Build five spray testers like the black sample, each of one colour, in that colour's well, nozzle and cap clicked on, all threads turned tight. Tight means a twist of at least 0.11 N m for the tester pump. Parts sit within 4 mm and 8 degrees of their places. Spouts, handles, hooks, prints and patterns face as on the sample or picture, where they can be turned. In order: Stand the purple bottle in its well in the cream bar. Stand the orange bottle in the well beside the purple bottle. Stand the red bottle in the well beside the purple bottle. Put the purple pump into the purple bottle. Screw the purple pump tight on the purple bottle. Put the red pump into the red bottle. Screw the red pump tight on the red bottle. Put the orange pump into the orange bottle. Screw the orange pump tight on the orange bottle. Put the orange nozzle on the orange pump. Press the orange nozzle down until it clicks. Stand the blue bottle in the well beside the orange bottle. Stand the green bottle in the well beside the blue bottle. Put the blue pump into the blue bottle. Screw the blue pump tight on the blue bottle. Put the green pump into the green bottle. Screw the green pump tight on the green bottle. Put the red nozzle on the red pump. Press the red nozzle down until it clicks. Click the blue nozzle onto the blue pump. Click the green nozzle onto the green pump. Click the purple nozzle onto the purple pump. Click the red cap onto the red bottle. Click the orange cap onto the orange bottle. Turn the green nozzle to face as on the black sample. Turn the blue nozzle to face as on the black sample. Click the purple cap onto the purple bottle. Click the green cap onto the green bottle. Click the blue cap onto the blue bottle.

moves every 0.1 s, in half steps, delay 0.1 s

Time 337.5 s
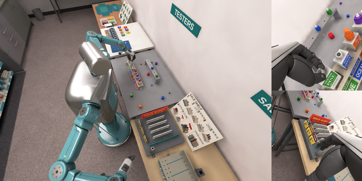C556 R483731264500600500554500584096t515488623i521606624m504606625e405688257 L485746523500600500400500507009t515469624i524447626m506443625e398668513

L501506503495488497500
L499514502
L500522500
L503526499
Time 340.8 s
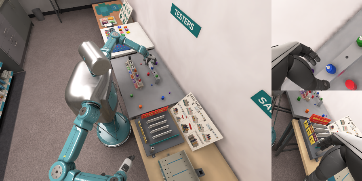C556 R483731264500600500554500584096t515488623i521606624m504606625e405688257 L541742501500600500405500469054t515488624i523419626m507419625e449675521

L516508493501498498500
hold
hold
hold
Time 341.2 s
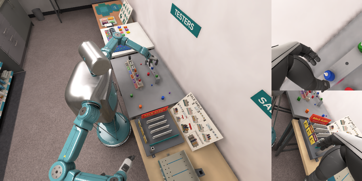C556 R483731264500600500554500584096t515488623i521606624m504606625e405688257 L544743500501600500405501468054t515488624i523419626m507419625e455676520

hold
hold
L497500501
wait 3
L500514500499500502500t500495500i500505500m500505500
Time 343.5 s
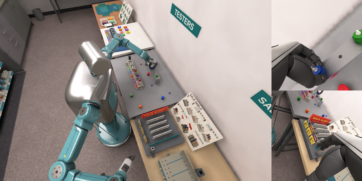C556 R483731264500600500554500584096t515488623i521606624m504606625e405688257 L543754500500600500405500468020t515472624i524438625m506436625e457679519

hold
L500496500
L500480500
L500458500
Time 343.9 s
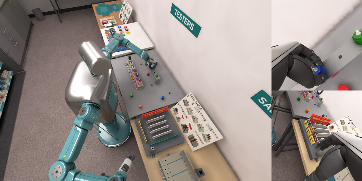C556 R483731264500600500554500584096t515488623i521606624m504606625e405688257 L543753500500600500405500468020t515472624i525439626m506436625e457679519

L500434500500492500500
L499416502499484502500
L496404502499476502500
L488400504502468501500t501488497m500506498e498476503
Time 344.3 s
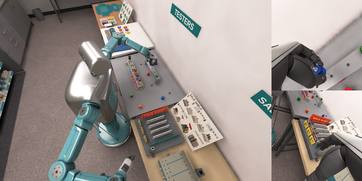C556 R483731264500600500554500584096t515488623i521606624m504606625e405688257 L543738500500600499408499460020t515472624i525439626m506436625e455676520

L459420512502462501500t501486497i498509497
L428446521500460500500t502485496m500507498
L404476525500458500500t502484496i498510497
L395494524500458500500
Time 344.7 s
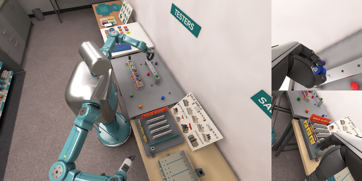C556 R483731264500600500554500584096t515488623i521606624m504606625e405688257 L535724502500600500420500440019t515472624i524439625m506437625e449673521

L394504518502458501500
L394508514501458503500
L392514510499458502500
L394520507499460502500e433508498
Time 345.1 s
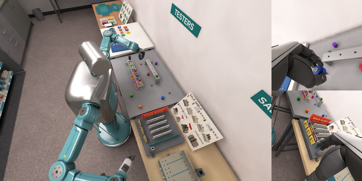C556 R483731264500600500554500584096t515488623i521606624m504606625e405688257 L510724507500600500446500416019t515472624i524439626m506437625e434673523

L408530504501464503500e449506494
L429540500500468500500e465502495
L457542501500474500500t502486496i498508497m500506498
L481536500499482502500t502489497i498507497m500505498
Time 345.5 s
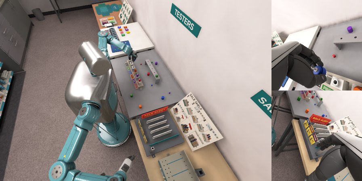C556 R483731264500600500554500584096t515488623i521606624m504606625e405688257 L492730507501600500469500405019t515472624i524439626m506437625e422673522

L496522500
L500508500
L500502500500500500500i499507498m500504498
hold
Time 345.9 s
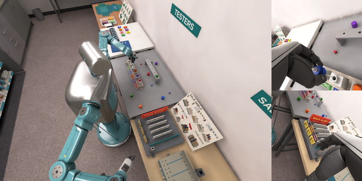C556 R483731264500600500554500584096t515488623i521606624m504606625e405688257 L491734507500600500474500403020t515473624i524439625m506437625e423673522

L500500500
L500502500
L500512500501500498500
L500526500500500496500
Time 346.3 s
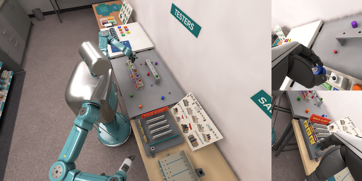C556 R483731264500600500554500584096t515488623i521606624m504606625e405688257 L491735507500600500474500403020t515472624i524439625m506437625e423673522

L500540500
L500546500
L500546500
L500542500
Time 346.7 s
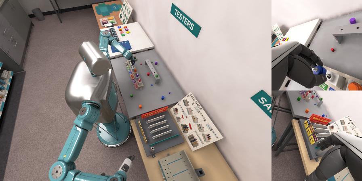C556 R483731264500600500554500584096t515488623i521606624m504606625e405688257 L491743507502600500474501403020t515472624i524439625m506437625e425673522

L500534500
L500528500
L500520500
L500514500
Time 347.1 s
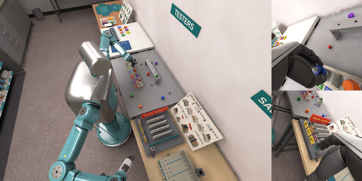C556 R483731264500600500554500584096t515488623i521606624m504606625e405688257 L491750508502600500474501403020t515472624i524439625m506437625e429674522

L500508500
L500504500
L500502500
hold
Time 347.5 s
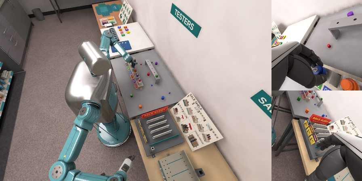C556 R483731264500600500554500584096t515488623i521606624m504606625e405688257 L491752507502600500474500403020t515472624i524439625m506437625e430674522

hold
L500500500500522500500
L500500500500550500500
L498500499500580500500e416478487
L501500498500600500500t502487497i498508498
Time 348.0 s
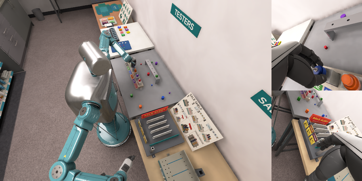C556 R483731264500600500554500584096t515488623i521606624m504606625e405688257 L491752507502600500458500409020t515472624i524439625m506437625e425672522

L501500498500612500500t502486496i498509497m500505498
L498502499500610500500t502484496i498510497m500506498
L498500499498586499500t502483496
L500500500498560499500e511460497
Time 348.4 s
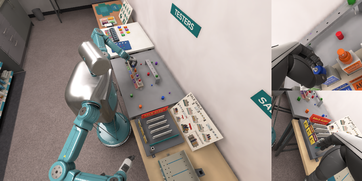C556 R483731264500600500554500584096t515488623i521606624m504606625e405688257 L491752507500600499407500464020t516472624i524439625m506437625e411663518

L500500500498548499500t501484495i498511496
L500500500500546500500t501487496i498510497
L500500500500544500500t501489497i498509497m500504498
L502500501500542500500i499508497
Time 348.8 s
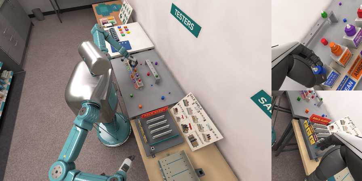C556 R483731264500600500554500584096t515488623i521606624m504606625e405688257 L491752507500600499400500503019t516472624i524439626m506437625e416654518

L500500500500540500500
L499502497500540500500m500504499
L499502497499540502500e553482495
L498500499499542502500
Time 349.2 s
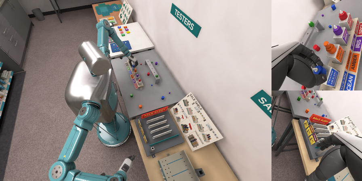C556 R483731264500600500554500584096t515488623i521606624m504606625e405688257 L491752507500600499406500533020t516472624i524439625m506437625e431644517

L497500501500566500500
L498500499500594500500
L498502499499610502500t500488497
L497502501499612502500t501486496i498509497m500506498
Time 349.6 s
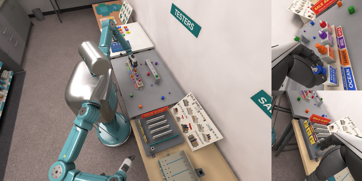C556 R483731264500600500554500584096t515488623i521606624m504606625e405688257 L491752507500600499433500574020t516472624i524439625m506437625e443643516

L496502500499612502500t501484496i498510497
L497500501499612502500t501483495m500507497
L499500502500602500500
L499500502500588500500
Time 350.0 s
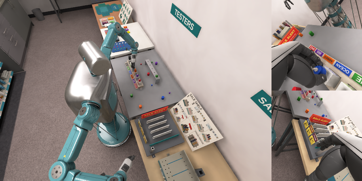C556 R483731264500600500554500584096t515488623i521606624m504606625e405688257 L490753507498600500509500600019t515472624i524439625m507437625e455651516

L500500500500568500500
L500500500502548501500
L501500498502526501500t502486496i498509497m500505498
L501500498500510500500t502489498i498508498m500504499
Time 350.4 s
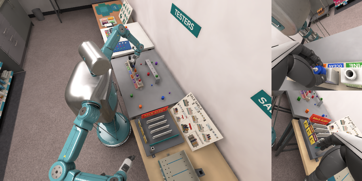C556 R483731264500600500554500584096t515488623i521606624m504606625e405688257 L490753507498600501555500583019t515472624i524439625m507437625e463653514

L500500500
Lt502489497
Lt501491498i499506498m500504499
L500502500500496500500t500496499i500502499m500501499
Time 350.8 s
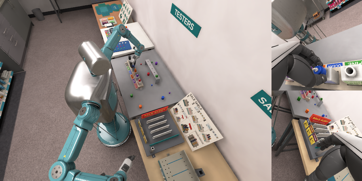C556 R483731264500600500554500584096t515488623i521606624m504606625e405688257 L490753507498600501562500579020t515473625i523439626m507437625e464653514

L500500500500494500500t500501500i500499500m500499500
L500500500500492500500t500501500i500499500
L500502500500488500500t500502500i500498500m500498500
L500500500500472500500t500502500i500498500m500497500
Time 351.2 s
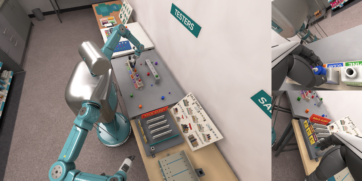C556 R483731264500600500554500584096t515488623i521606624m504606625e405688257 L490753507498600501559500581023t515474625i524437626m507436625e463653514

L500500500500452500500t500505500i500494500m500494500
L500500500501422498500i500491500m500493500
L500500500501398498500t500503500m500495500e443478512
L500500500498386499500i500496500
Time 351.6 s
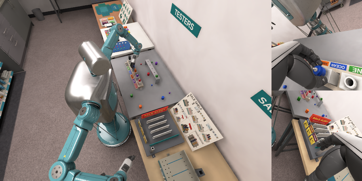C556 R483731264500600500554500584096t515488623i521606624m504606625e405688257 L490753507498600501527500596032t515478625i524432626m507430625e457652516

L502498501498382499500
L500500500501382498500
L498500503501386498500t500499500
L496500502500406500500
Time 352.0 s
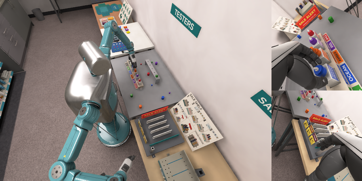C556 R483731264500600500554500584096t515488623i521606624m504606625e405688257 L491752507499600499444500583036t515479624i524428626m507428625e444645517

L499500502500430500500
L502500501500444500500
L501500503500448500500
L497500501502448501500
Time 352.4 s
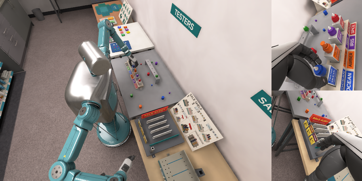C556 R483731264500600500554500584096t515488623i521606624m504606625e405688257 L491752507500600499408500538035t515478624i524428626m507428625e432644517

L498500499502450501500
L501500498501452498500e431552501
L503498499501450498500
L504498500501448498500e471536501
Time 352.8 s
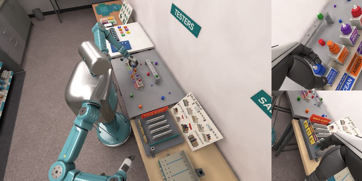C556 R483731264500600500554500584096t515488623i521606624m504606625e405688257 L490753507500600499400500502035t515478624i524428626m507428625e416653518

L502498501500428500500
L502500501500402500500
L502498501502386501500
L502498501502382501500
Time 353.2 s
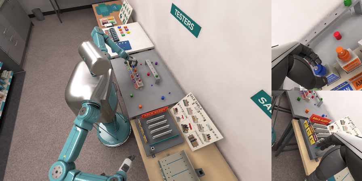C556 R483731264500600500554500584096t515488623i521606624m504606625e405688257 L490752507501600499413500450035t515478624i524428626m507428625e413663519

L502500501502400501500
L500500500502426501500
L499500502501458503500
L499500502501484503500
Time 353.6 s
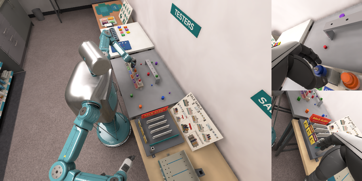C556 R483731264500600500554500584096t515488623i521606624m504606625e405688257 L491752507501600500468500405035t515478624i524428626m507428625e429672522

hold
hold
hold
L500500500500500500500
Re500498500 Le493512500
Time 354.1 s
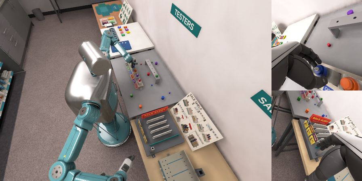C556 R483731264500600500554500584096t515488623i521606624m504606625e405688257 L491752507500600500474500403035t515478624i524428626m507428625e431673523

Re500498500 Le488520500
hold
Re500498500 Le489516498
Le486522496
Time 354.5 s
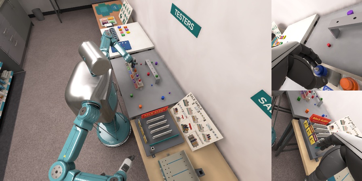C556 R483731264500600500554500584096t515488623i521606624m504606625e405687257 L491752507500600500474500403035t515478624i524428626m507428625e430675522

Le489524495
Le489524495
Le486524496
Le482528496
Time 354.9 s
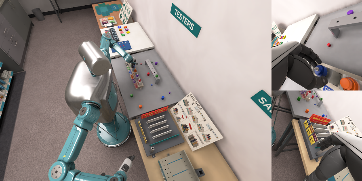C556 R483731264500600500554500584096t515488623i521606624m504606625e405687257 L491752507500600500475500403035t515478624i524428626m507428625e427680522

Le484534492
Le484534492
hold
hold
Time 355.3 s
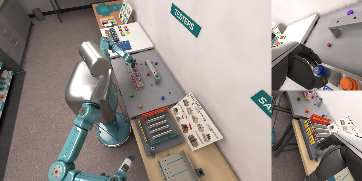C556 R483731264500600500554500584096t515488623i521606624m504606625e405687257 L491752507500600500475500403035t515478624i524428626m507428625e424686521

Lt500499500i500502500
L500500500500502500500t500495500i500506500m500505500
L500500500500504500500i500507500
L500500500500506500500t500495500i500507500m500505500e497492501
L500500500500506500500t500495500i500507500m500505500e499488502
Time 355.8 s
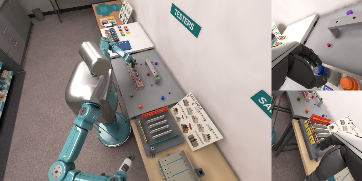C556 R483731264500600500554500584096t515488623i521606624m504606625e405687257 L491752507500600500473500404028t515475624i524433626m507431625e423687520

L500500500500508500500t500498500m500505500e494490501
L500500500500514500500t500501500i500501499m500505500e486490500
L500502500500540500500m500505500e460480496
L500502500500572500500t501493499i499506499m499501500e434466489
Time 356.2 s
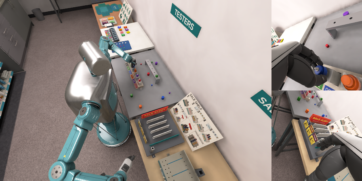C556 R483731264500600500554500584096t515488623i521606624m504606625e405687257 L491752507500600500466500406023t515474625i524436626m507436625e421685520

L498502499500596500500t501486497i499509499m499502499
L498502499500606500500t501480494i499511497m499505497
L498502499498604499500t501481494i498512496m500507497
L497502501498596499500
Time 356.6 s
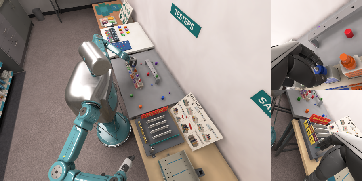C556 R483731264500600500554500584096t515488623i521606624m504606625e405687257 L491752507499600500417499444020t515472625i524437627m506437625e406677517

L500500500498574499500t502483495
L502500501499542497500
L502500501500520500500
L500500500500514500500
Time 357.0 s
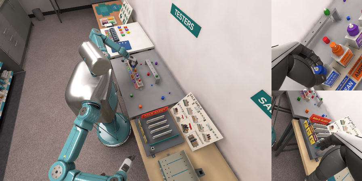C556 R483731264500600500554500584096t515488623i521606624m504606625e405687257 L491752507500600500400500495020t515472624i524437626m506437625e407664517

L500500500500514500500
L500500500500514500500
L498500499499514502500
L498500499499512502500
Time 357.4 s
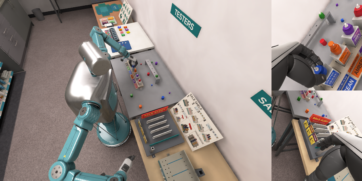C556 R483731264500600500554500584096t515488623i521606624m504606625e405687257 L491752507500600500400500505020t515472624i524437626m506437625e410660518

L500500500500512500500
L500500500500514500500
L499500502500514500500
L499498506503512499500
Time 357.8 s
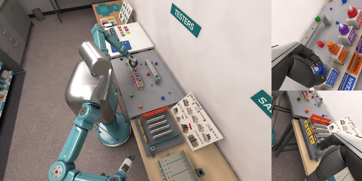C556 R483731264500600500554500584096t515488623i521606624m504606625e405687257 L490752507500600500401500515020t515472624i524437626m506437625e417654518

L500498504503512499500
L501500498500514500500
L500502496499514502500
L499502497499516502500
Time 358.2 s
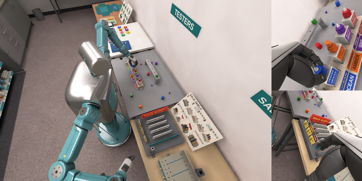C556 R483731264500600500554500584096t515488623i521606624m504606625e405687257 L491752508501600501403501525020t515472624i524437626m506437625e429644517

L500502500500532500500e560480491
L500502500500552500500e570486490
L498502499499564502500
L498502499499578502500
